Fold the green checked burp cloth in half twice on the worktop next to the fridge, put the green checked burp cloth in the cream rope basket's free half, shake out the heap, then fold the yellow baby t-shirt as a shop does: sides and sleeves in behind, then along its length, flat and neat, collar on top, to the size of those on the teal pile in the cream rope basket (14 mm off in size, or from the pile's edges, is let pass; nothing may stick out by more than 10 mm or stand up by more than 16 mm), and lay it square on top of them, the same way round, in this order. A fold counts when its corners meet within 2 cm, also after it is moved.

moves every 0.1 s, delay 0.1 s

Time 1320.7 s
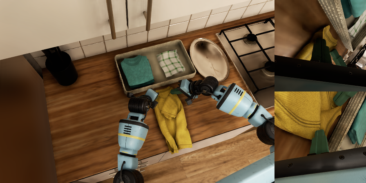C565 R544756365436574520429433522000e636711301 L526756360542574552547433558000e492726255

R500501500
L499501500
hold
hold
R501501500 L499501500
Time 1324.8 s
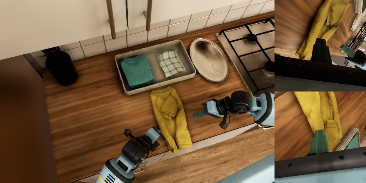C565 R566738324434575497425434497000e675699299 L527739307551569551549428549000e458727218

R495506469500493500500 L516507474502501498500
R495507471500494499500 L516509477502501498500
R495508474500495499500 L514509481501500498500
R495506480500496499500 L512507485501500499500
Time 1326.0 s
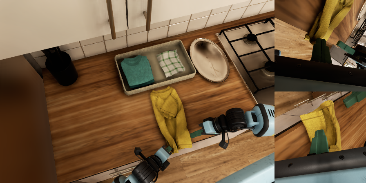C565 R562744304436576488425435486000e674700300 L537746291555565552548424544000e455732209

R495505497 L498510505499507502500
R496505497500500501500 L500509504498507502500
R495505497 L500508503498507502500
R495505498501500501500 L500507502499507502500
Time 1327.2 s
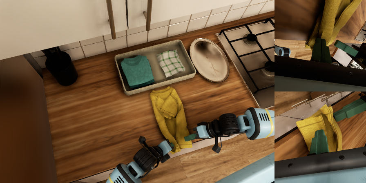C565 R556751302435575488427434486000e669703301 L542753297560570539559428538000e460734218

R500508500 L502504500
R500509499 L501506499
R500505500 L500504500
R500504500 L499503500
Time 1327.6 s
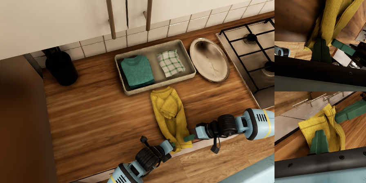C565 R556754302435575488427434486000e669704301 L543755297560570539559428538000e461734219

R500502500
L500500500
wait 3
L500501500
hold
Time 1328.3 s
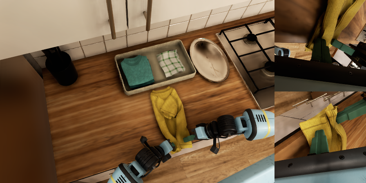C565 R556755301435575488427434486000e669704301 L543755297560570539559428538000e461734218

R500501500
hold
L500501500
hold
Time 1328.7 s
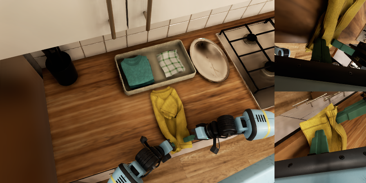C565 R556756301435575488427434486000e669704301 L543756297560570539559428537000e461735218

R500501500
hold
L500501500
R501500500 L499501500
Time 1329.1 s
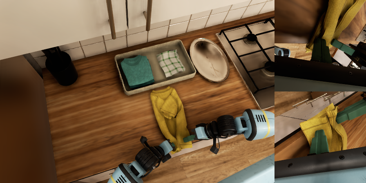C565 R556756301435575488427434486000e669704301 L543756297560570539559428537000e461735218

R503501501 L497501499
R504501501 L496500499
R505500501 L496500499
R505500502 L495501499
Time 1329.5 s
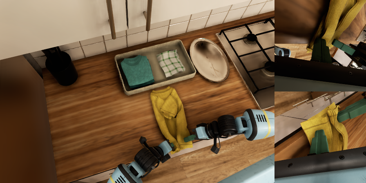C565 R557756302435575488427434486000e670705301 L542756297560570539559428537000e460735217

R505501502 L495501498
R504501501 L496501498
R504500501 L496501499
R504500502 L496500499
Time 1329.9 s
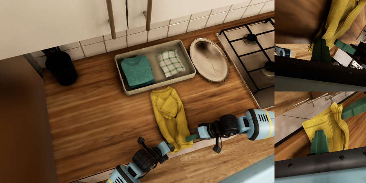C565 R559756302435575488427434486000e672705301 L540756296560570539559428537000e459735216

R504500502 L496500499
R505501502 L496501499
R505501501 L495501499
R503500501 L496500499
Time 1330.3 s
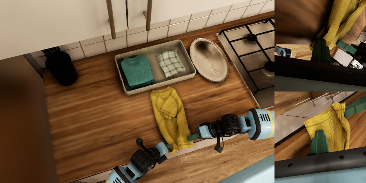C565 R561756303435575488427434486000e673705300 L538757296560570539559428538000e459734214

R501500500
hold
hold
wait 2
L497499498
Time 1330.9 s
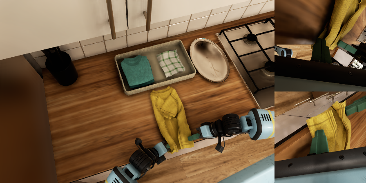C565 R562756303435575488427434486000e674706300 L537757295560570539559428538000e458734213

L493497496
L492495496
L493492497500500499500
L495488498
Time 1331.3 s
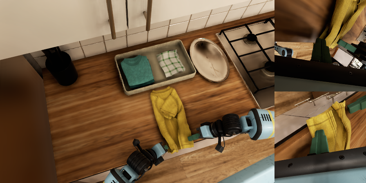C565 R562756303435575488427434486000e674706300 L535755294560570539559428538000e457733211

L497486499
L500487501
L503488502
L506491503
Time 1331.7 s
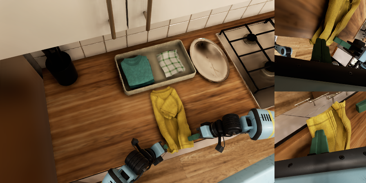C565 R562756303435575488427434486000e674706300 L534749294561569539558428538000e457731211

L508493503
L508495503
L506497502
L503498501
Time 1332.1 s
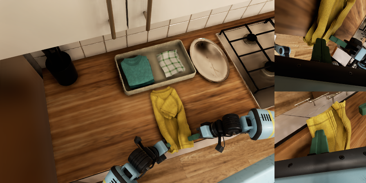C565 R562756303435575488427434486000e674706300 L537746295561569539558428538000e458731215

hold
L501500500
hold
hold
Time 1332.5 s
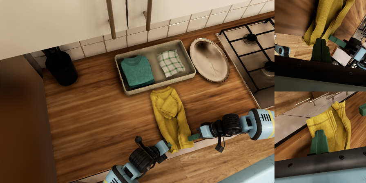C565 R562756303435575488427434486000e674706300 L538746295561569539558428538000e458730215

hold
L500502500
L500504500
L500506501
L500507501
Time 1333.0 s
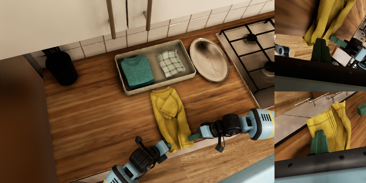C565 R562756303435575488427434486000e674706300 L538747295561569539558428538000e458731215

L501507500
L502507500500500501500
L502506501
L503506501
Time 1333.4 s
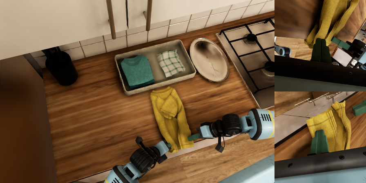C565 R562756303435575488427434486000e674706300 L538750295560570539559428537000e459732215

L503506501
L504506501
L505505501
L505505502
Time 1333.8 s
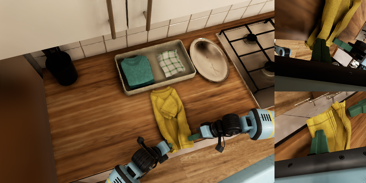C565 R562756303435575488427434486000e674706300 L540753296560570539559428538000e459733216

L505505502
L505505502
L505504501
L504504501
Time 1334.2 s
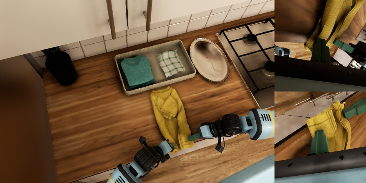C565 R562756303435575488427434486000e674706300 L542755297560570539559428538000e460735218

L503503501
L502502501
hold
L501500500
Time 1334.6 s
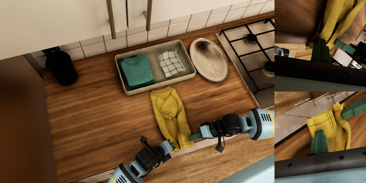C565 R562756303435575488427434486000e674706300 L543756297560570539559428538000e461736218

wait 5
R500501500 L500501500
hold
R500502500 L500502500
hold
L500502500
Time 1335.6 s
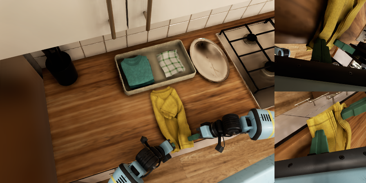C565 R562757303434575488427433486000e674706300 L543756297560570539559428537000e461736218

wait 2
L500501500
hold
R501501499 L500501499
R501501498 L500501498
R501501497 L500501497
R501501497 L500501497
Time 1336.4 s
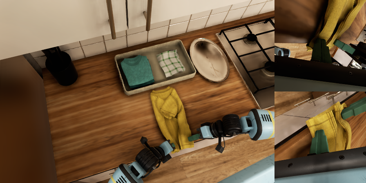C565 R562757303434575488427433486000e675706300 L543756297560570539559428537000e461736218

R501501498 L500501497
R501501498 L500501497
R501501497 L500501497
R501501497 L500501496
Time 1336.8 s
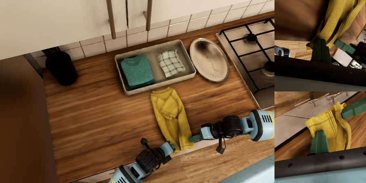C565 R563757302434575488427433486000e675706300 L544756295560570539559428537000e461736217

R502500497 L499501496
L499501497
R501501499
hold
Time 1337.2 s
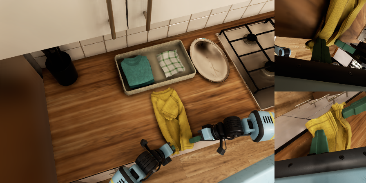C565 R563757301435575488427434486000e676705300 L543756294560570539559428537000e460736216

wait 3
R500499500 L500500500
R501494500499501501500 L499495500500499499500
R502488500499502502500 L498489499501498498500
R503486499499504504500 L498487497502498497500
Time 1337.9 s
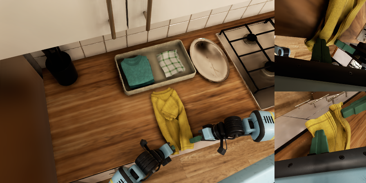C565 R564755301434574488427433487000e676705299 L543755294561569540558428538000e460735216

R504487497499506506500 L498488495503498496500
R505492493499508508500 L499493491504497494500
R506497488500508510500 L500497486505496493500
R507499484500508510500 L501500483506495493500
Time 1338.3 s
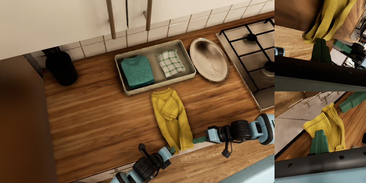C565 R566751298426567495433426495000e682704297 L542751291564562546550422536000e458735211

R507499481500508510500 L502500482506495493500
R506499481500508510500 L503500482506495493500
R505500483499508511516 L503501484506496493516
R503502487500507512500 L504503487506496492500
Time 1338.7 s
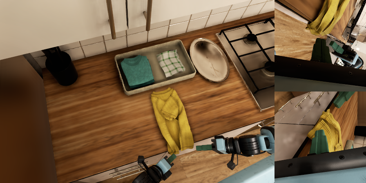C565 R569750290416554504446416502000e690709294 L543751283566551556539414532000e454736198

R501505490501506512532 L504505491506496492531
R499509492502506512500e508542489 L505509494507497492500
R497514492502505512519e506546486 L506512495508497492519
R496516493502504511500e504550482 L506513496507498493500
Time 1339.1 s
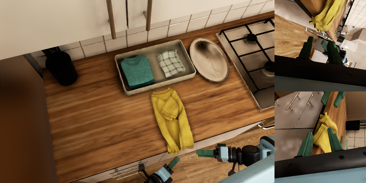C565 R569753286408538513462408506042e696726290 L545754279568536564527407525041e454738189

R496515494502503509507e502552478 L506513497505498494508
R496513496501502507500e501548476 L505511499504498495500
R497510498501502505500e500538477 L503508499503499497500
R499506499501502503500e500522485 L501504500502499499500
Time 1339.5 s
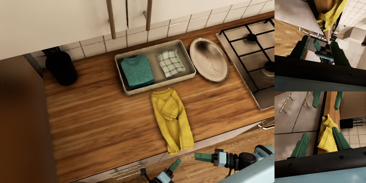C565 R567759284405527517473404505056e697747281 L547759278569526568518403519056e456745184

R500503500e500509494
hold
L500500500
hold
R498501501499500498500 L501501502
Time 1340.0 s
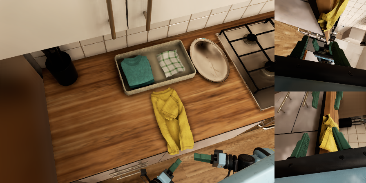C565 R567760284405524519476403505056e697753277 L548760278568524569517403517056e457747184

R495503503499500496500 L503502506
R492504505499500495500e489499509 L504503509
R491504507499500493500e486498510 L504503511500501499500
R492503508499500492500e487493513 L502502511
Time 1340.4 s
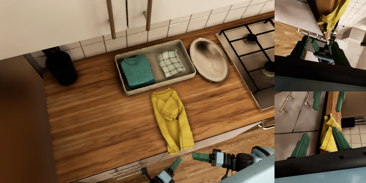C565 R565761285406529518471404506056e694752280 L549760280568524569517403517056e458749186

R494503509499500492500 L500501511
R495502510499500495500 L499501510
R496500510499500497500 L498500510
R496500511 L498500510
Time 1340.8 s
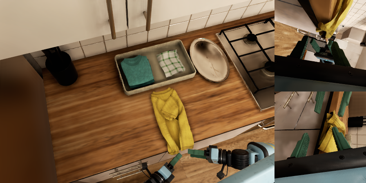C565 R562762289410539518462408508056e689749285 L549761285569524568517403517056e459749190

R496500511500500499500 L497500511
R496500511500500499500 L497500510
R497499509500500499500 L497500508
R498500507 L498499506
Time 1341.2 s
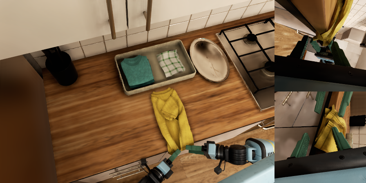C565 R560762294411541518460409508056e687747287 L548761289569524568517403517056e459748194

R499500505 L499499505
R499500503500500499500
hold
R500500500
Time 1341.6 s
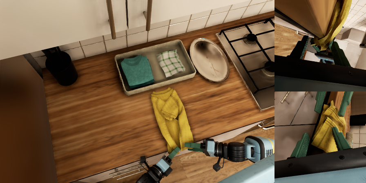C565 R560762296411542518459409508056e686746288 L548761292569524568517403517056e459748195

hold
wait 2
R499500502 L499500502
R499499503e500495503 L498500504
R499499504 L499499505
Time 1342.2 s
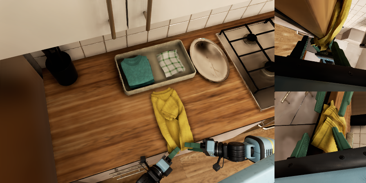C565 R560762296411542518458409508056e686745288 L547761292569524568517403517056e459748196

R499498504500500500497 L499499504500500501497
R499497502 L500498501
R500495501 L500496500500500500497
R501494499501500501497 L500496499
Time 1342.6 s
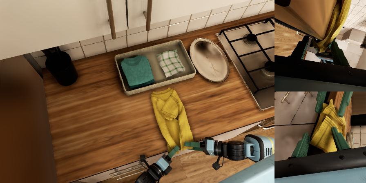C565 R559762297411543517458410509054e685744289 L547761293569525568518403518054e458747197

R501495498501500501495 L500498497500500500497
R501496497500500500500 L501499496
R502497496500500500496 L501498496500500500495
R502496497 L500498496
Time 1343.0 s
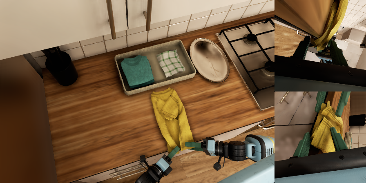C565 R560760296411542517459409508048e686743289 L547759292569525568517403517049e458747196

R502497497500500500493 L500497496500500500493
R502496497 L500496497
R502496498500500500494 L500496498500500500495
R501496500 L500496500
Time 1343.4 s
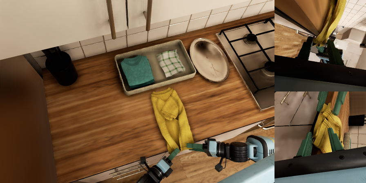C565 R561758295411542517459409508037e687743289 L547758290569525568517403518037e458746195

R501497502 L499497502501500500497
R500498502 L499498502
R500499502 L499499502
hold
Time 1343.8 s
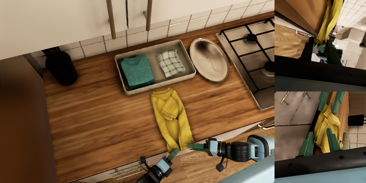C565 R561757295411542517459409508031e687742289 L547757291569524568518403517029e458746195

R500499501500500500497
R500500501500500500497
R500500500
hold
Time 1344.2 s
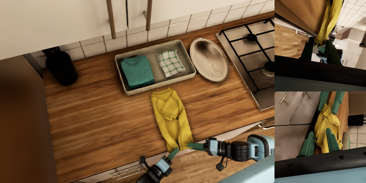C565 R561757296411542517459409508028e687742289 L547756291569524568517403517029e458746195

hold
hold
R500501501500500500497 L500500500499500500497
L500501500
R501502501500500500495 L500502501500499500494
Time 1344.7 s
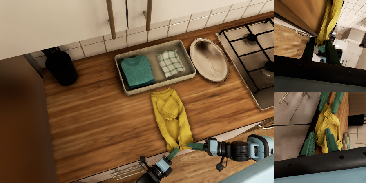C565 R561757296411542517459409508025e687742289 L547756291569525568517403517026e458746195

R501502501500500500492
R501502501500500500494 L499502500500500500494
R501502501500500500492 L499502500
R501503500 L499503500500500500496e499496501
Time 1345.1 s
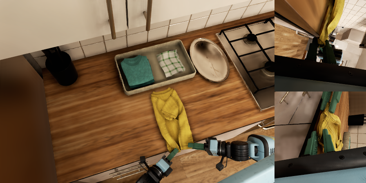C565 R561757296411542517459409508009e687742289 L547757291569525568517403518014e458746195

R501502500499500500497 L499502500500500500494
R501502500 L499502500
R502504500500500499497 L499503500500500500497
R502504500 L500503500
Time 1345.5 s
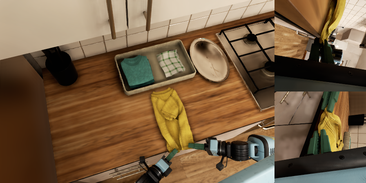C565 R562758296411541517459409508004e688743288 L546758291569524568517403517004e457745195

R502505500 L499503500
hold
L499502500500500500497
hold
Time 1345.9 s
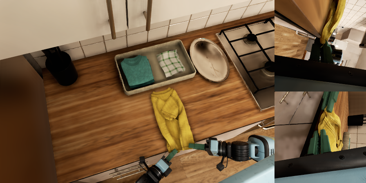C565 R562758296410541517460409507004e688743288 L546759291569524568517403517004e457745195

hold
hold
L500503500
hold
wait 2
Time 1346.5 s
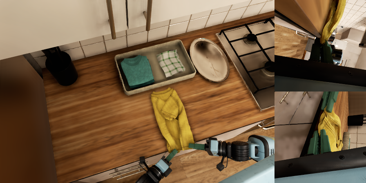C565 R562758296410541517460409507004e688743288 L547759291569523568517403516004e458746195

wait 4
R502504499499501499500 L499501499
R502503498e501499500 L499499498498500501500
R502501497499501500500e502498500 L500498496
R503500496499501501500e503502497 L500498495
R503500494500501502500e504505495 L500498494
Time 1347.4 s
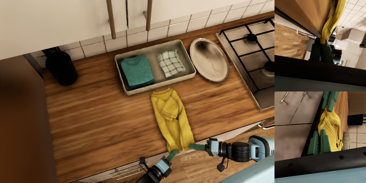C565 R562758295410540518460409508004e689743288 L547758290569525568517403518004e457745195

R503500494501500502500e504506495 L500498494
R503500494500500502500e505506495 L500498494
R503499494500500503500 L501498494501499499500
R504499494501500503500 L501498493
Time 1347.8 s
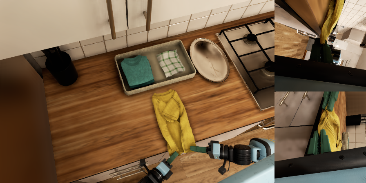C565 R563758292409537518464407508004e691745286 L547757287569525568517403518004e457745193

R504499493501500503500 L501498492
R503499493501500503500 L501499492501500500500
R503498493501501503500 L500499492
R503499493e504512491 L500499493501500499500
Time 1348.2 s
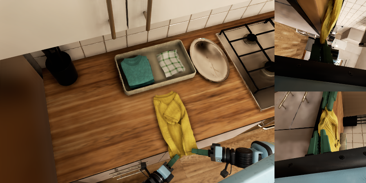C565 R565757290407533518468406507004e693748283 L548757285569524569516403517004e457746190

R504500494500500502500e504512490 L500499493
R503499495e503510491 L500500495
R502499497501500501500 L500499497
L499499498
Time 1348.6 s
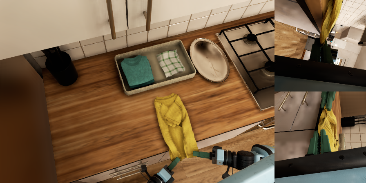C565 R566757287406530519471405507004e694753279 L548757281569523569515403516004e457746187

R501500500
hold
hold
R501495501497501501500 L499496502498500499500
